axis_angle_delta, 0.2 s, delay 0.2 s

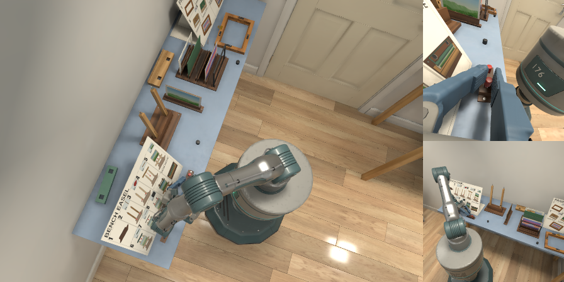R 385 2 50, -44 -79 -43, -87 49 0, 12. Base. Camera 428 329 1525, -10 -33 -94, -99 5 9

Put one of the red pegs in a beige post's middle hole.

position: 0.0 0.0 2.6; rotation: -0.62 -0.76 -0.18 0.1; gripper: 0.6
